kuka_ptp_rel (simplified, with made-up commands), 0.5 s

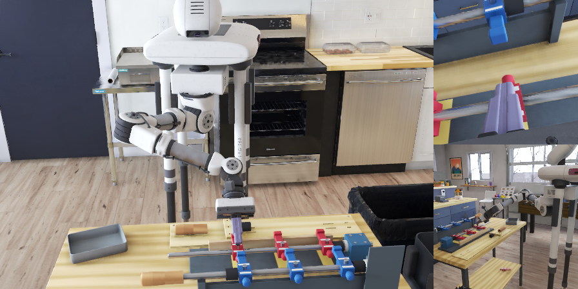R joints 34 102 -102 119 -141 65 92, 800 209 915, 78 17 -60, 22 -98 1, 0. Torso joints 596. Base. Camera 1898 308 1670, -91 -13 -39, -13 99 -2

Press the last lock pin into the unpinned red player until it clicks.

PTP_REL {A1 -0.32, A2 -1.04, A3 -0.88, A4 -0.36, A5 -1.27, A6 -0.02, A7 0.31}
